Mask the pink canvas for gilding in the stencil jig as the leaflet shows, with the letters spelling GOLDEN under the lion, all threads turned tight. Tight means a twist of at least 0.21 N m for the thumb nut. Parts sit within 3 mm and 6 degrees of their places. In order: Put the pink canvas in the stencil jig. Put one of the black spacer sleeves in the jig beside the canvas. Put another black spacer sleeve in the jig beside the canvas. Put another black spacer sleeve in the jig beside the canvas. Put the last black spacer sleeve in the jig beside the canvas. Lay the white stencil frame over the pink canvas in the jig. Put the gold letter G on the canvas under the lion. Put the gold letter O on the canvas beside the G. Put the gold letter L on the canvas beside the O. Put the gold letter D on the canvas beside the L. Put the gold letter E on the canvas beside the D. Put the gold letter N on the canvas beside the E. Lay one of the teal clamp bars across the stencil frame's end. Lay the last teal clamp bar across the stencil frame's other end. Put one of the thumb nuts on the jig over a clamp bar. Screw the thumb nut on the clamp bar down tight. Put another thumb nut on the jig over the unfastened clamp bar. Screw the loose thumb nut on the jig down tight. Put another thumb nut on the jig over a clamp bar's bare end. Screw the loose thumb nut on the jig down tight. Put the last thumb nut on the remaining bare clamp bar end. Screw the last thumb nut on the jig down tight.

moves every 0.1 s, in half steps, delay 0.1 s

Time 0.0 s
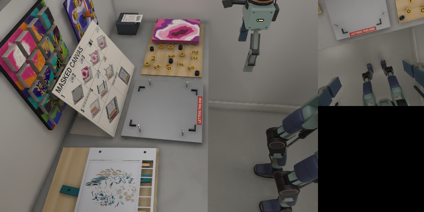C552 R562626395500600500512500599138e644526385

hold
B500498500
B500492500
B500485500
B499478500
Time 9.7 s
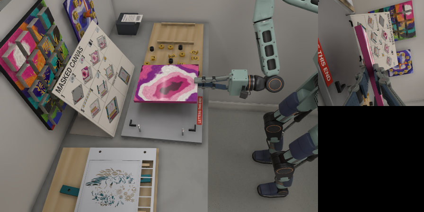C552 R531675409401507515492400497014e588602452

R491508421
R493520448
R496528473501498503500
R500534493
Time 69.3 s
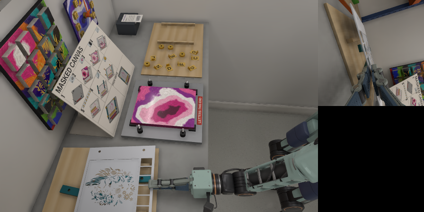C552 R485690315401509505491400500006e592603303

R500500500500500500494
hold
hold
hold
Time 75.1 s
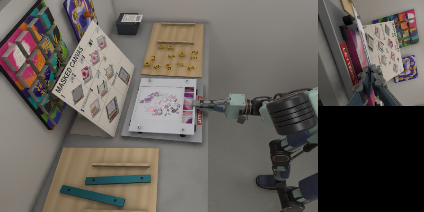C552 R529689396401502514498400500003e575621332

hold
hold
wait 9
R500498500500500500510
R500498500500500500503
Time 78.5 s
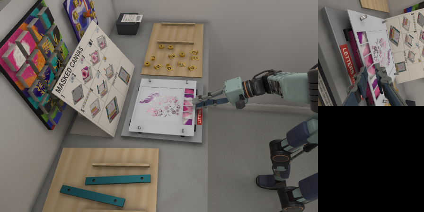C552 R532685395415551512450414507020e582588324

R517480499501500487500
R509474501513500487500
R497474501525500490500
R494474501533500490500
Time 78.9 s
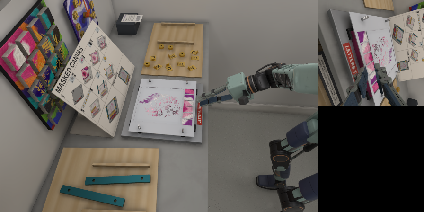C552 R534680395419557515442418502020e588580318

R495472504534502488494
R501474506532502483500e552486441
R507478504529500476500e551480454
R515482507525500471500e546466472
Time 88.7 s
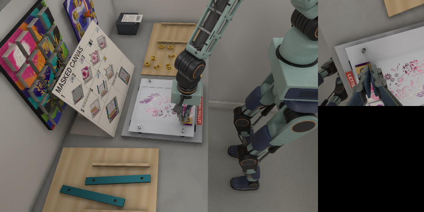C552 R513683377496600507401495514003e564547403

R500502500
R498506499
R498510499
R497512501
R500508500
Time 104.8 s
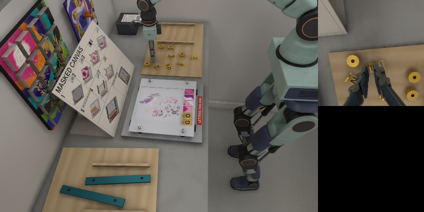C552 R482693481500600499497501600014e548573451

hold
hold
R500498500
hold
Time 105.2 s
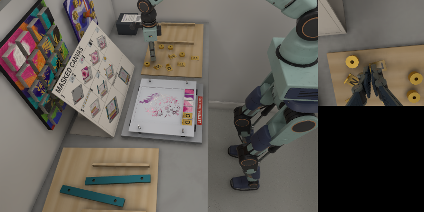C552 R482693481500600499497501600003e548573451

hold
R500496500
R500474500
R502450497
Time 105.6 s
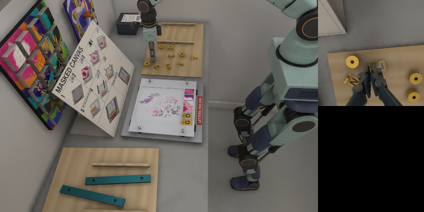C552 R482692481500600499497501600003e549571451

R507432481500510500500
R516430460500524500500e522444457
R526452433502538501500
R531480413502548501500
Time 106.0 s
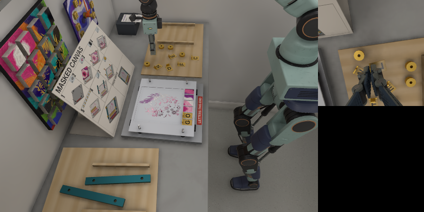C552 R484678475499600499509501600003e554559443

R537496405501554503500
R538500403499556502500
R538500403499556502500
R537500405500556500500
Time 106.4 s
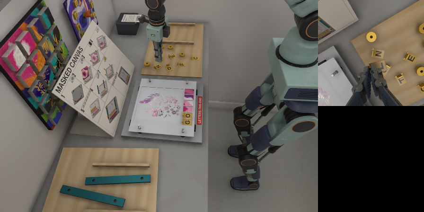C552 R492677454497600501547501588003e559550428

R538500403502558501500
R538500403501556503500
R536500402499556502500
R538500403499556502500
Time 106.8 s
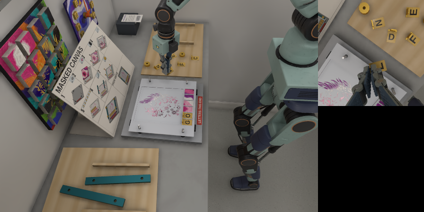C552 R500677433496600503579502561003e565545412

R538500403502556501500
R537498405502556501500
R535498404499556502500
R536502407499554502500
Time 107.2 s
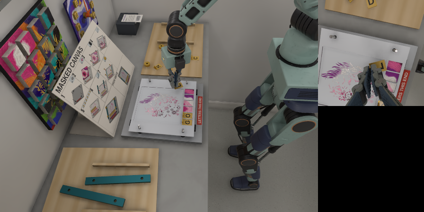C552 R508677412496600505597503523003e572543397

R532508416501548503500
R527516432502540501500
R515526458500526500500
R507530481500512500500
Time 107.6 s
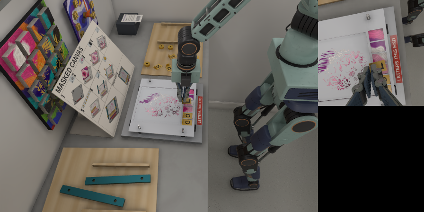C552 R514679395496600508599504490003e576545385

R503522492497504501500
hold
R500500500500500500500
hold
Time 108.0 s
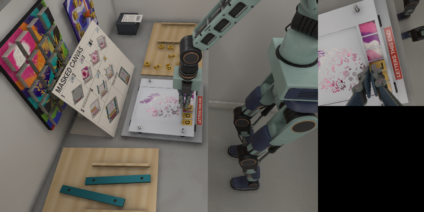C552 R515683393496600507599505486003e575546385

hold
hold
hold
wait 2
R501504503
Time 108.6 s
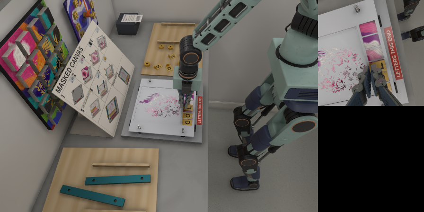C552 R515683393497600507599504486003e575546384

R499508502499500502500
R500510500
R501508498
R504504498
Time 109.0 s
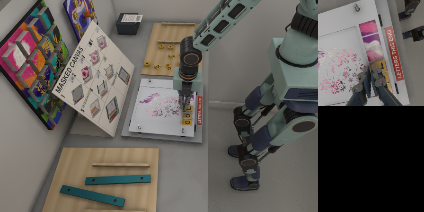C552 R515685393496600507599505486003e574547384

R501502498
R500502500497500498500
R499504502492500495500
R498506503488500492500
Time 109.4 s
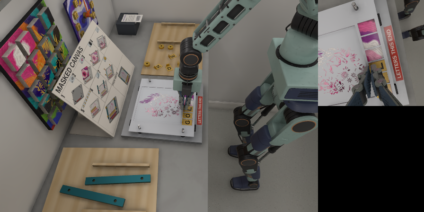C552 R515685393498600504599503486003e572547386

R498504503489500495500
hold
hold
hold
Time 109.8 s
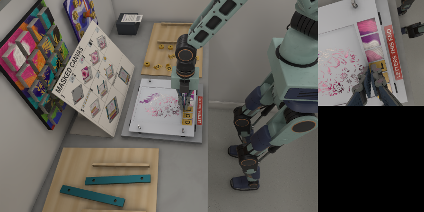C552 R515686394500600499599500486003e570547390

R500500500
R500500500500500500510
R500500500500500500508
hold
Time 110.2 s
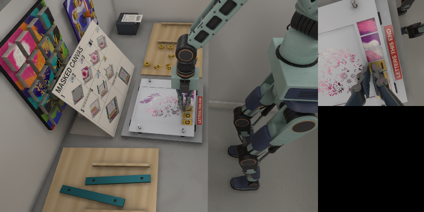C552 R515686394500600499599500486014e570547390

hold
R500486500
R500462500
R497454519500484500500
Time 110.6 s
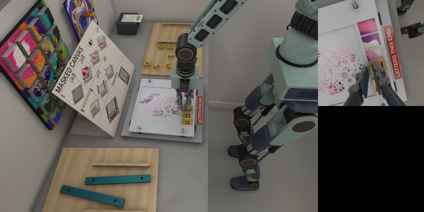C552 R515682394500600499599500486014e572545390

R490470557500454500500
R482486588501432498500
R480496599500422500500
R480500599500420500500
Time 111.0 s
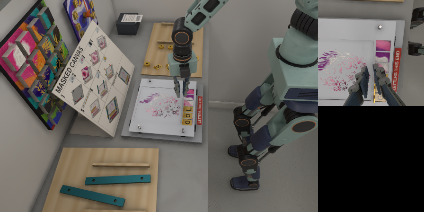C552 R512678410500600499595500530014e570542403

R481500601500418500500
R479500603500416500500
R478500602502418501500
R481500601502418501500
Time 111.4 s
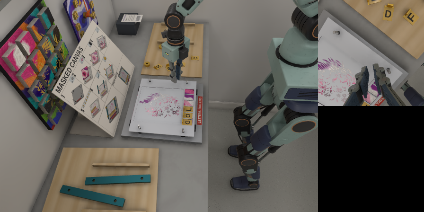C552 R507678432500600499560500580014e566543419

R482500600500418500500
R478500602500416500500
R478500602499418502500
R480506594499422502500
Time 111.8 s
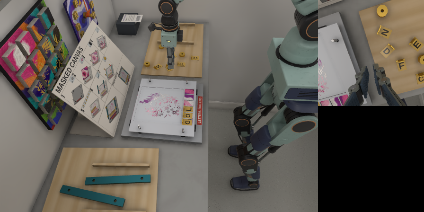C552 R503678454501600499503501600014e564547435

R483514586502430501500
R486524562502448501500
R494536532500472500500
R500534512502488501500
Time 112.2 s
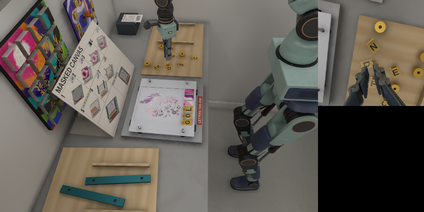C552 R501683468501600499465502594014e561553447

R499518502
hold
hold
hold
R500516500500502500500
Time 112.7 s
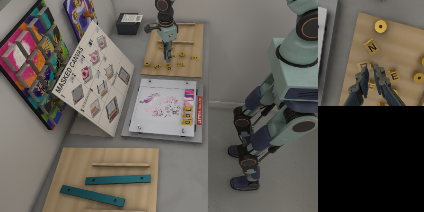C552 R500685468500600500463500593014e560554447

R501532498
R498536499500502500500
R500532500
R500518500
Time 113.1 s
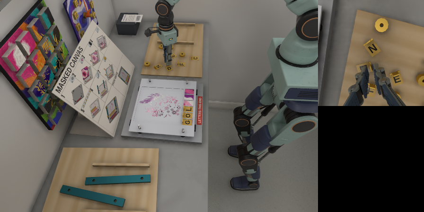C552 R500691468500600500464501593014e557558448

hold
hold
R500500500500500500486
hold
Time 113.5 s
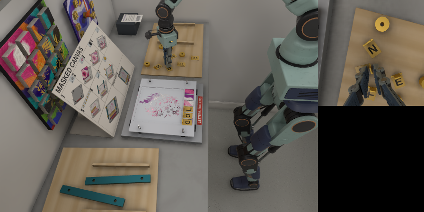C552 R500693468500600500464500593012e557558448

hold
hold
R500494500
R500472500
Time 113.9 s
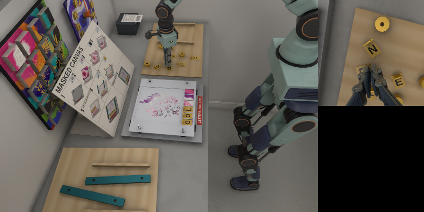C552 R500693468500600500464500593003e557558448

R500448496502498501500
R507432478502490501500
R511430457501480498500
R516454437501472498500
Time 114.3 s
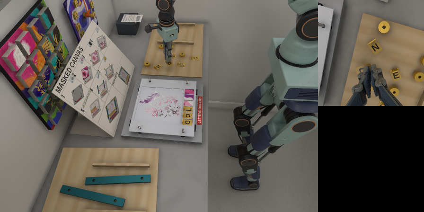C552 R502680464500600501457499590003e563549443

R518482424503466499500
R520498420503464499500
R519500417503462499500
R520500420503462499500
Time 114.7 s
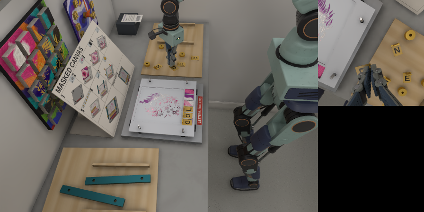C552 R506677447499600503435497576003e567544436

R518500419503462499500
R520500420501464498500
R518500419503464499500
R518500419503464499500
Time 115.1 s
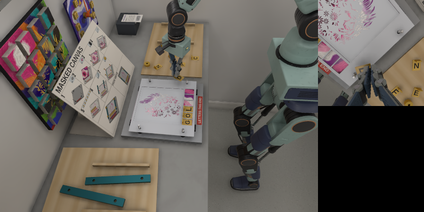C552 R510677429498600505417496555003e569541429

R520500420503464499500
R520500420503462499500
R520500420503462499500
R517506425503466499500
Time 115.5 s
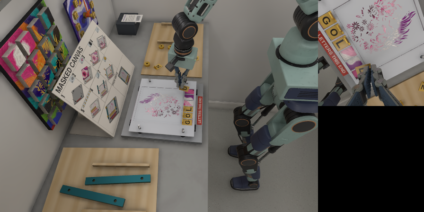C552 R514677411497600507404495529003e571540421

R514512438501472498500
R510524459500482500500
R506532480500490500500
R503522492
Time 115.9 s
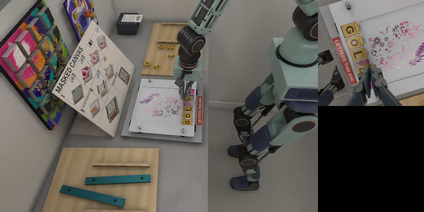C552 R516682402496600508401495514003e568542416

hold
hold
hold
hold
hold
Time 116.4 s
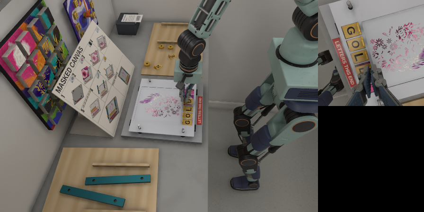C552 R516683402496600508401495514003e568542416

R500502500
R500506500
R500508500
R499510502
R500508500497500501500
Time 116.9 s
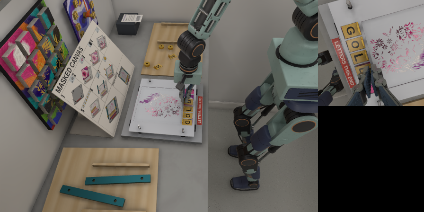C552 R516684402496600508401495514003e566543416

R501504498
R501502498498500499500
R501502498497500498500
R500504500492500495500
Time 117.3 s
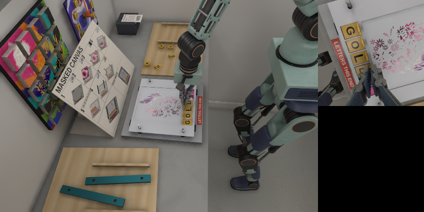C552 R516685401496600506401496514003e566544417

R499506502488500492500
R498506503490500494500
hold
R500500500
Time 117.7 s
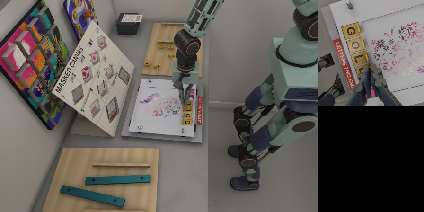C552 R516686402501600499401501514003e564545423

hold
hold
R500500500500500500510
R500500500500500500508
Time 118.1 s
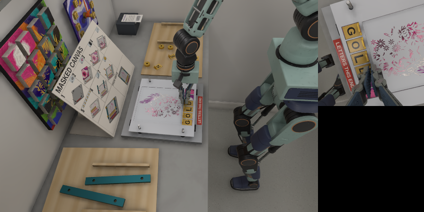C552 R516686402501600499401501514005e564545423

hold
hold
R500484500
R499458502
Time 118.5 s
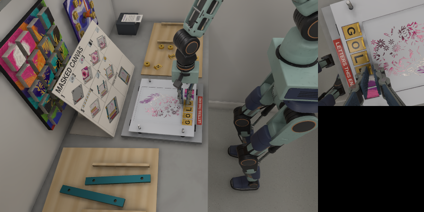C552 R516685402501600499401501514014e565545423

R496452526500494500500e533474511
R489470566500486500500e522484533
R484490599500480500500
R482498610500476500500
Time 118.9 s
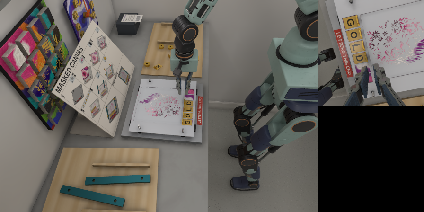C552 R514678414500600499400500505014e569541430

R484500611500476500500
R483500608502476501500
R481500609502476501500
R482500610502476501500
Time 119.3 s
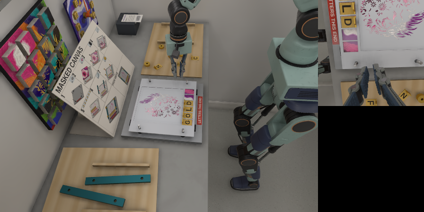C552 R510678438500600499401500487014e570544443

R482500610500476500500
R481500611502476501500
R481502611502476501500
R482500610503476499500
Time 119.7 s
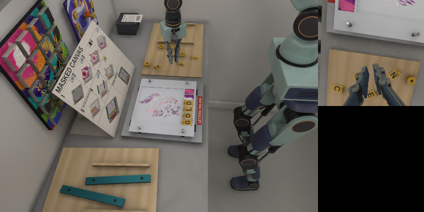C552 R507678462500600499405500469014e571548456

R483504605502478501500
R484512596502480501500
R489524573502484501500
R492538538
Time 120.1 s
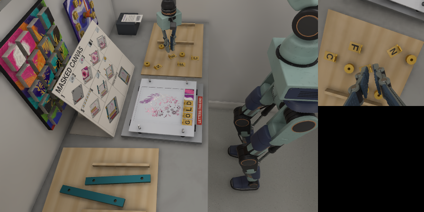C552 R503681483500600499411500455014e571556467

R497536512502496501500
R499518502
hold
hold
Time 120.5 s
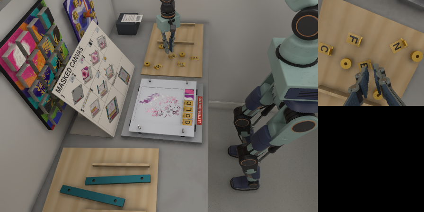C552 R503685485500600500411500454014e569559469

hold
hold
R500500500
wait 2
R500516500498502499500
R498532499
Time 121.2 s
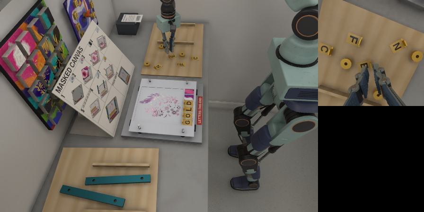C552 R503686484500600500411500454014e569560469

R498538499499502497500
R501532498
R502520501
hold
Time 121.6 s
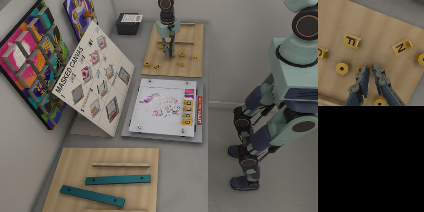C552 R503693484501600499411501455014e566564470

R500500500
R500500500500500500486
R500500500
hold
hold
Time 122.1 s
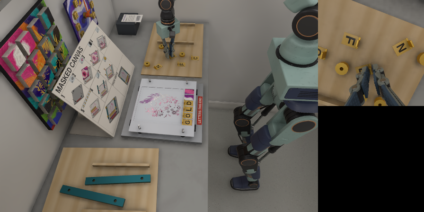C552 R503693484501600499411501455004e566564470

hold
hold
R500494500
R500472500
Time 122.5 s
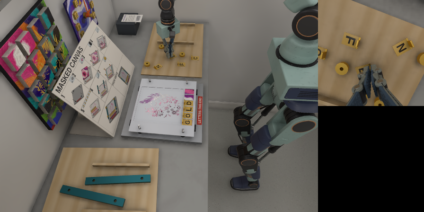C552 R503693484501600499411501455003e566564470

R500446496
R504430474502506501500
R511430450502512501500
R514454421502518501500
